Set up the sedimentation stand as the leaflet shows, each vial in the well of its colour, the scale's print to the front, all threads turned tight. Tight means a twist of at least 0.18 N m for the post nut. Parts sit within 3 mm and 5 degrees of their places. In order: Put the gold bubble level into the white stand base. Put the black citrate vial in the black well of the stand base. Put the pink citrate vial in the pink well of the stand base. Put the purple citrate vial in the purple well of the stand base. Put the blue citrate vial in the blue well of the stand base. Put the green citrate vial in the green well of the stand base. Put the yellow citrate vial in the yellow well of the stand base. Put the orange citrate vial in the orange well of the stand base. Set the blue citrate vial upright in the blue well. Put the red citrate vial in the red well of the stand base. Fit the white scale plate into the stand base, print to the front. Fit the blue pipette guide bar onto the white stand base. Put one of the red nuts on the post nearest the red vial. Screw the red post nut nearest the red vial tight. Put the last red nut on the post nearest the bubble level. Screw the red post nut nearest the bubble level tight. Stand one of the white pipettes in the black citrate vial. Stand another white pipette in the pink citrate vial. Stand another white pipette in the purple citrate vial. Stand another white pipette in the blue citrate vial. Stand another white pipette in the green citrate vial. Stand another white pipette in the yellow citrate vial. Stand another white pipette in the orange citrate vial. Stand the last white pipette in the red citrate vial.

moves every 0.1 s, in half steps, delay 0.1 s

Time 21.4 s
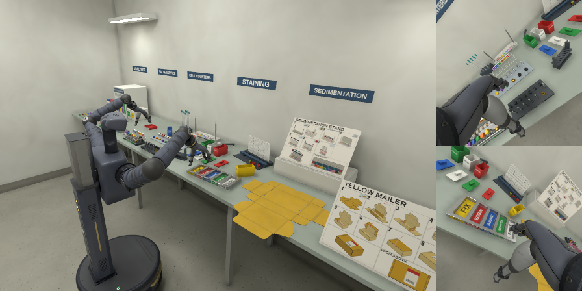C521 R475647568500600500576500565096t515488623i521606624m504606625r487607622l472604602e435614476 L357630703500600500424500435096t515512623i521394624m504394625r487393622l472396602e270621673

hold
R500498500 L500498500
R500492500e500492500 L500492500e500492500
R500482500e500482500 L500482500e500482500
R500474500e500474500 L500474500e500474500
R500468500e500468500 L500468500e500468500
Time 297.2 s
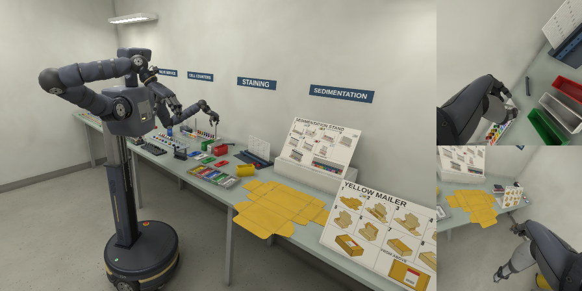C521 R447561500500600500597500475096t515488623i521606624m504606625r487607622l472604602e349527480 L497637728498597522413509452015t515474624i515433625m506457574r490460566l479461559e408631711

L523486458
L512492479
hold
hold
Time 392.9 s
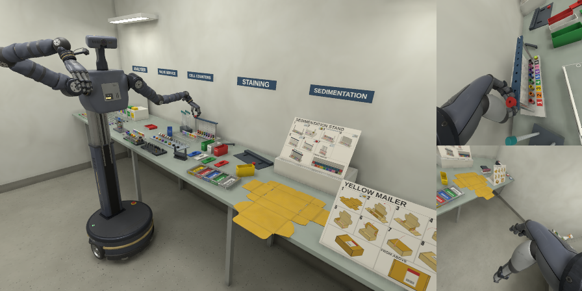C521 R337544550500600500582500443096t515488623i521606624m504606625r487607622l472604602e237511566 L448644827500600500402500520020t516471625i524437625m507435625r491458556l478458551e370600778

L500500500500438500500t500502499i500496500m500496500e471552470
L500500500500420500500m500498500
L500500498500406500500t500502500m500499500r499500503l501502502
L500500498500396500500t499502500i500499500m500499500r499501503l500501503
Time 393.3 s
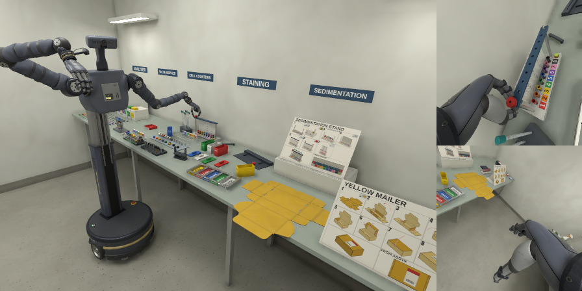C521 R336544550500600500582500443096t515488623i521606624m504606625r487607622l472604602e237511566 L448644827500600500404500471026t516473624i524433625m507432625r491458556l478458551e364611771

L502500498500392500500r500502507l500502506
L502502500500392500500t499501500r500501505l500501504
L502502500500390500500m499500500r500500504
L500502500500390502500r500500502l500500502
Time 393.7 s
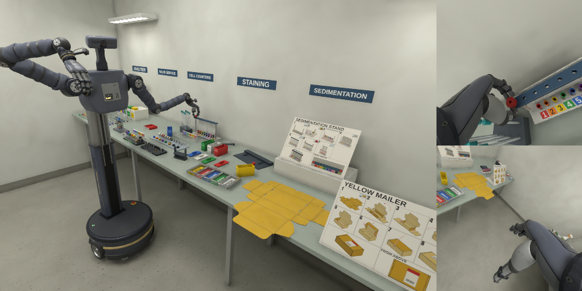C521 R336544550500600500582500443096t515488623i521606624m504606625r487607622l472604602e237511566 L448644827501600500453500411029t515475624i524432625m507431625r490460563l478460557e373616761

L500500500500390502500r500500502
L500500500500396502500r500500502
L500500500500420502500l501500501
L498498500500450502500
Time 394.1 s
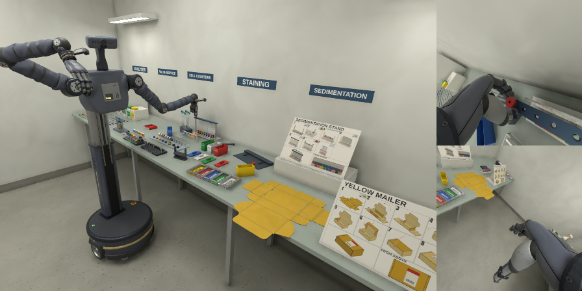C521 R337544550500600500582500443096t515488623i521606624m504606625r487607622l472604602e237511566 L448644826501600500528500404029t515475624i524432625m506431625r490460566l478460559e390608757

L496500500498476502500
hold
hold
L500500500500500500500
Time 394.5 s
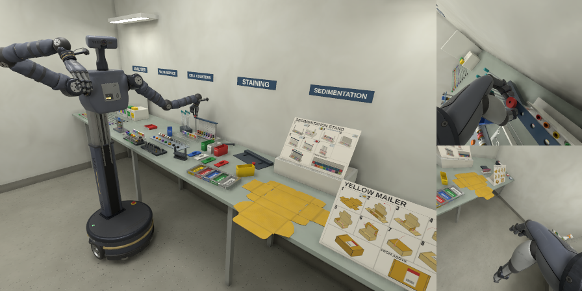C521 R336544550500600500582500443096t515488623i521606624m504606625r487607622l472604602e237511566 L448644827500600500543500410029t515475624i524432625m506431625r490460566l479461559e393605757

hold
hold
L502500498500504500500t500497500i500503500m500504500
L502500498500508500500t500496500m500505500
L500500500500518500500i500504500m500505500
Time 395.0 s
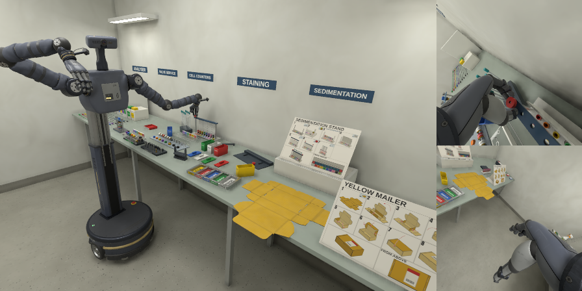C521 R337544550500600500582500443096t515488623i521606624m504606625r487607622l472604602e237511566 L448644826500600500542500409026t515474624i524433625m506433625r490460566l479461559e392606757

L500498500500528500500t500497500i500504500m500505500
L500500500500548500500t500501500i500504500m501500500
L500500500500570500500t500497500i499501500m500502499
L500500500500588500500t501487497i498505499m500506497r500500498l500500499
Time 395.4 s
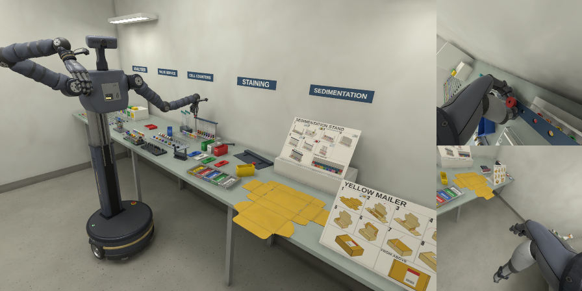C521 R337544550500600500582500443096t515488623i521606624m504606625r487607622l472604602e237511566 L448644827500600500515500401021t515473624i524437625m506436626r490460566l479461559e384612757

L500500500500600500500t502479494i498509497m499511496r500500497l500500497
L500500500500604498500i499510497m500510496e425514535
L500500500500606498500t501479492i499511496m500512495r500500497l501500498
L500500500500606500500t500481493i499510497m500510496r500500497l501499498
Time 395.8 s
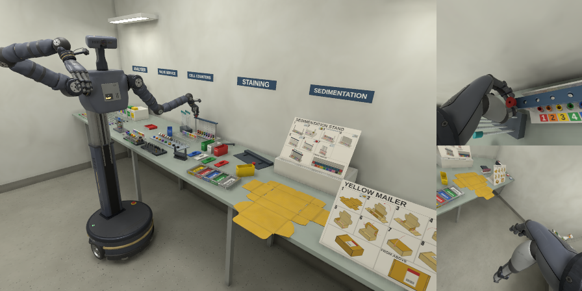C521 R336544550500600500582500443096t515488623i521606624m504606625r487607622l472604602e237511566 L448644826500600500445500417017t516470624i524438625m506438625r490460563l479460556e369615764

L502500500500606500500t500479493m500511496r500500497l501499498
L502498500498606500500t500477491i498511496m500512495r500500497l500500498
L502498500498604498500t501476491r500500497l500500498
L502498498498590498500m499512495l500500498
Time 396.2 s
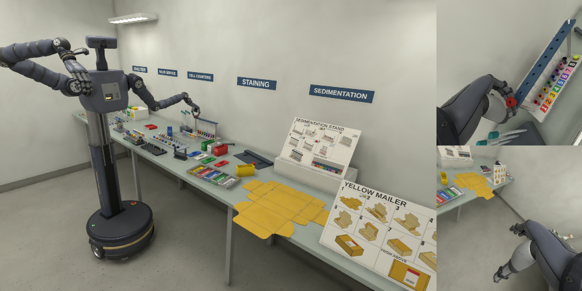C521 R336544550500600500582500443096t515488623i521606624m504606625r487607622l472604602e237511566 L448644827499600500402499480017t516470624i525438625m507438625r491460560l479460554e366606775

L502498498500570498500t500476491r500499498l500499498
L502498498500540500500
hold
Lr499499499l500499499
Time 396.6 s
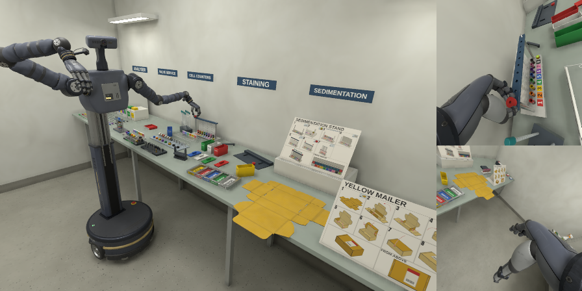C521 R336544550500600500582500443096t515488623i521606624m504606625r487607622l472604602e237511566 L448644827500600500402500522016t516470624i524439625m506439625r491459557l479459552e370598779

hold
Lt500482494i498508498m500508497
L502498500500496500500t500494498i499503499m500503499r501500500
L502498500500490500500t500501500i500499500m500499500r501501501l500501501
L500498500500478500500t500502500i500498500m500498500
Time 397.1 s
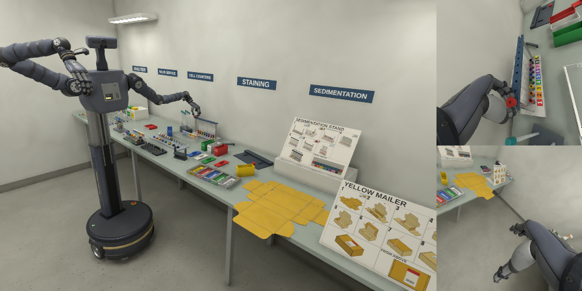C521 R336544550500600500582500443096t515488623i521606624m504606625r487607622l472604602e237511566 L448644826500600500402500520018t516471624i524438625m506439625r491459557l478458551e370599779

L500500500500462500500t500502500i500497500m500497500
L498502498500440500500t500502500i500496500m500496500e474548472
L498502498500422500500t500502500
L500500498500408500500m500498500
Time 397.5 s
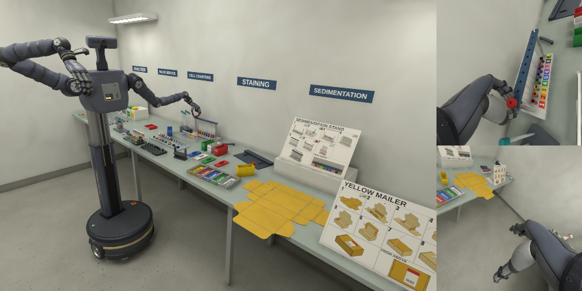C521 R336544550500600500582500443096t515488623i521606624m504606625r487607622l472604602e237510566 L448644827500600500401500486025t516475624i524434625m506435625r491459557l478459552e365608773

L502500498500398500500i500499500m500497500r499500503l500500502
L502500498500394500500i500499500r499501504l500500503
L500502500500394500500t499500500i500499500l500501503
L500502500500394500500i499499500m501499500r500500505l501503504
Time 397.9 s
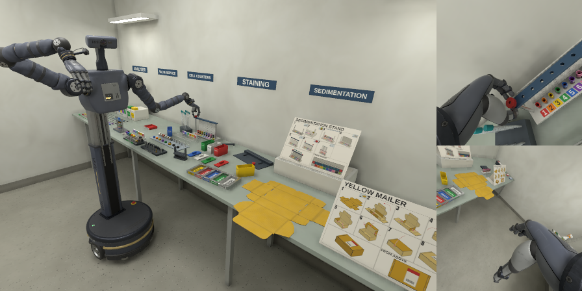C521 R336544550500600500582500442096t515488623i521606624m504606625r487607622l472604602e237511566 L448644826500600500437500422029t516476624i524433625m506432625r490460561l478459554e369615764

L500502500498392502500l501502503
L500500500498392502500r500499503l501500504
L500500500500398502500r500500502l500500502
L500500500500422502500
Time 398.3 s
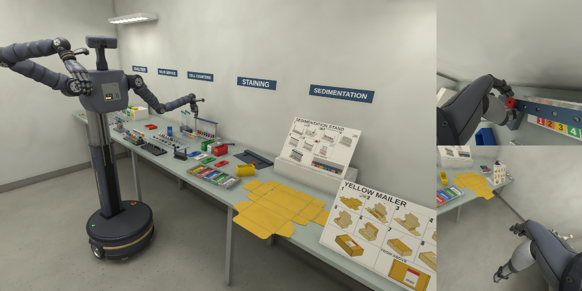C521 R337544550500600500582500443096t515488623i521606624m504606625r487607622l472604602e237511566 L449644826501600500510500401029t515476624i523432625m507431625r490460565l479461559e386610758

L498498500500450502500
L496500500500476502500
L498500500
hold
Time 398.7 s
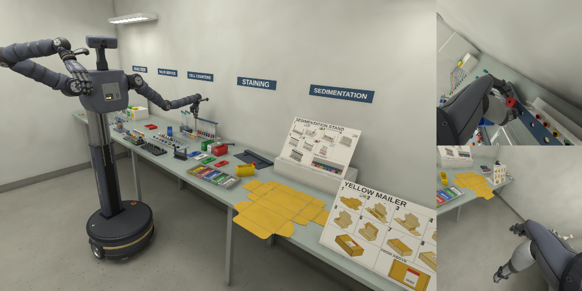C521 R337544550500600500582500443096t515488623i521606624m504606625r487607622l472604602e237511566 L448644826500600500542500409029t515476624i523432625m507431625r490460566l478461559e392605757

hold
L500502500500504500500t500496500i500503500m500504500
L500502500500508500500t500495500i500504500m500505500
L500500500500516500500t500495500m500505500
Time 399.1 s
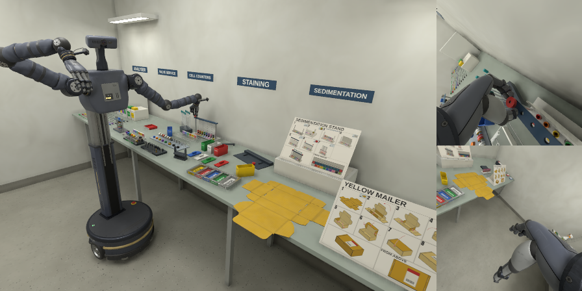C521 R337544550500600500582500443096t515488623i521606624m504606625r487607622l472604602e237511566 L448644826500600500540500409028t515475624i523432625m507432625r490460566l478461559e392605757

L500500500500528500500t500496500i500504500m500505500
L500500500498550500500t500501500i500504500m500500499
L498500500498570500500t500497499i500501500m500503499
L498502500500588500500t500486496i499504498m499507497r500499498l501499499
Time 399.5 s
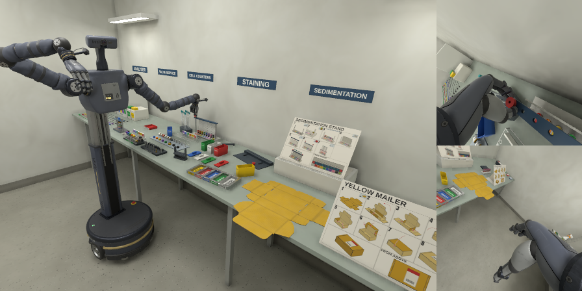C521 R337544550500600500582500443096t515488623i521606624m504606625r487607622l472604602e237511566 L448644826500600500512500401021t516472625i524437625m507435625r490460566l478461559e383612758

L500500500500600500500t501478493i499508497m499511496r500500497l501499497e420528527
L498500500500604498500t501475490i499510496m499512495r500500497
L498500500500606498500t501476491i499510497r500500497l501500497
L500498502500606498500m500512495r500500497
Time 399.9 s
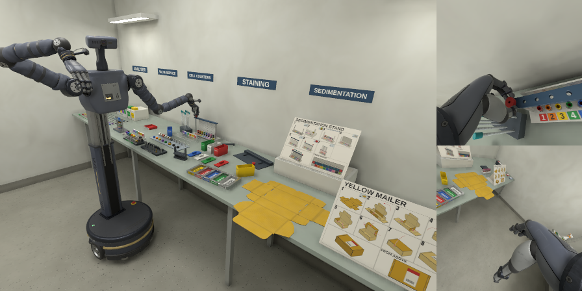C521 R336544550500600500582500443096t515488623i521606624m504606625r487607622l472604602e237511566 L448644826500600500443499418017t517468624i524438625m506437625r490460563l479460556e368615765

L500498502500606500500i498510497r500500497l500500498
L500498502500606498500t500477491r500500497l500500498
L502498502498602498500
L502498502498588498500r500499497l500499498
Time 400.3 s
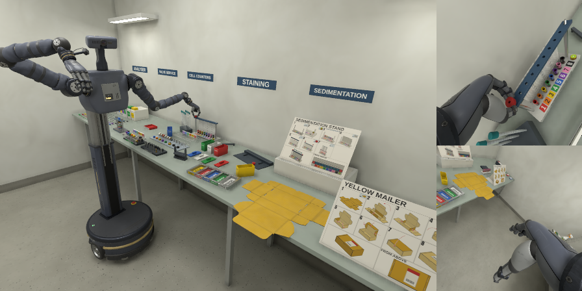C521 R336544550500600500582500443096t515488623i521606624m504606625r487607622l472604602e237511566 L448644826499600500402499482017t517469624i523438625m506437625r490460559l479460554e365606776

L502498502500570498500
L504498502500540498500
Lt499476491r499499499l500499499
L504496502498502500500
